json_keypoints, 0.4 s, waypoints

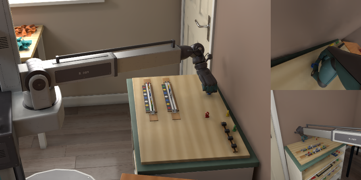R 878 -34 806, -1 7 -100, 25 -97 -7, 0, tips 18 40 103, 20 53 102, 7 33 79, -8 29 72, -16 30 62. Base. Camera 72 -1527 1793, 23 84 -50, 96 -29 -3
{"arm": {"points": [879.2, -42.3, 926.0, 875.8, -24.2, 807.0, 880.8, -43.6, 805.6], "thumb": [18.0, 39.9, 103.2], "index": [19.8, 53.5, 102.4], "middle": [6.7, 32.8, 79.0], "ring": [-8.4, 29.5, 72.0], "little": [-16.4, 30.1, 62.3]}, "base": [0.0, 0.0, 0.000]}

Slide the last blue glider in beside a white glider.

{"arm": {"points": [865.2, -50.5, 963.0, 861.8, -32.5, 843.9, 866.8, -51.8, 842.6], "thumb": [20.0, 54.5, 93.1], "index": [22.7, 40.4, 92.3], "middle": [6.8, 31.2, 72.5], "ring": [-8.3, 27.8, 65.9], "little": [-16.0, 30.2, 57.8]}, "base": [-0.3, 0.0, 0.000]}
